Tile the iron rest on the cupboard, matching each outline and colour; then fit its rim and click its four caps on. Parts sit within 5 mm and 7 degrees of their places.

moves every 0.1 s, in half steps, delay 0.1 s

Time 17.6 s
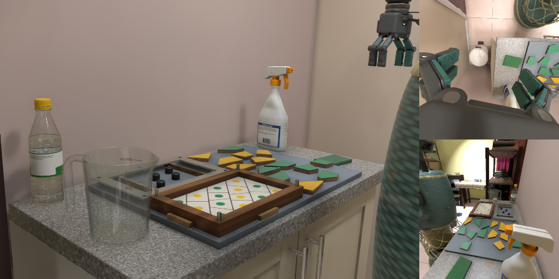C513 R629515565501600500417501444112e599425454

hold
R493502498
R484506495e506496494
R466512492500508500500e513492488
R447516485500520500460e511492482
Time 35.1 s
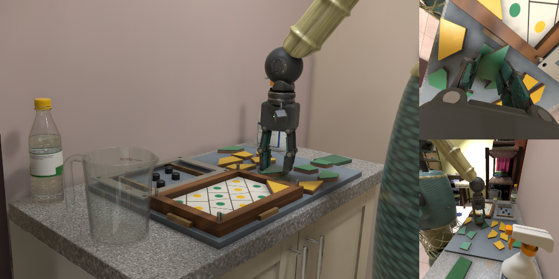C513 R542571496500600500409500541043e614422464

R482460445500476500500
R474474424500476500500e510492478
R470488413499476498500
R470496411498476501500
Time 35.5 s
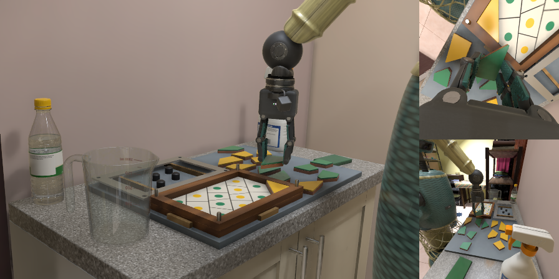C513 R538563486500600501403500526043e619420459

R469500409498476501500
R470500411498476501500
R474506424498476501500e484504495
R480512443498478501500e483508520
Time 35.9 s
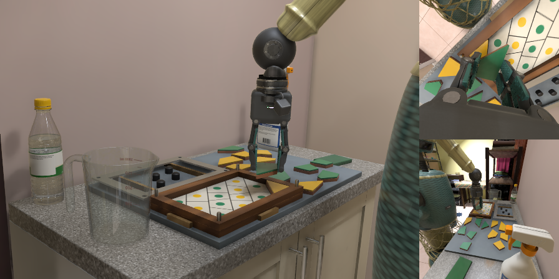C513 R531562464500600501400500505043e614419452

R488520470498482501500e485512538
R495524491498486501500e487512540
R500520500e490510526
R500512500
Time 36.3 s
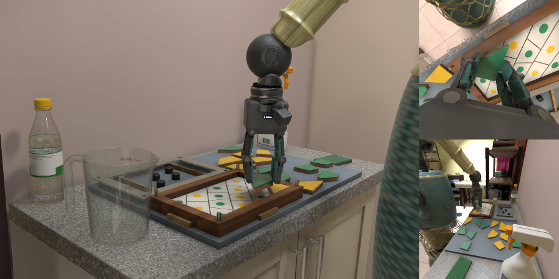C513 R529566458500600500400500494043e612421458

R499506498
R500504500
hold
hold
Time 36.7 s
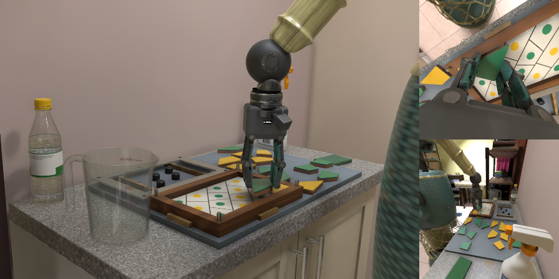C513 R529568459500600500400500493043e610422459

hold
R499502498
R499506498
R499508498
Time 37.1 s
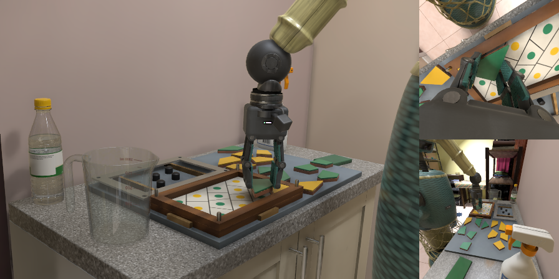C513 R529569458500600500400500493043e609422459

R499510498
R500508500
R500506500
hold
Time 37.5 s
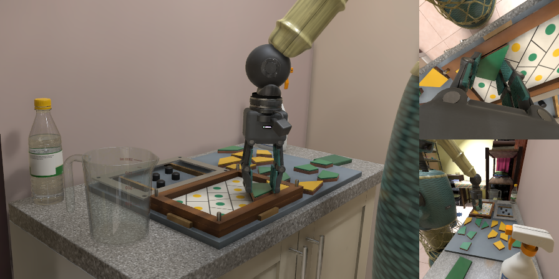C513 R528571458500600500400500493043e608422459

hold
hold
R504498499
R506498498500498500500
R506500498
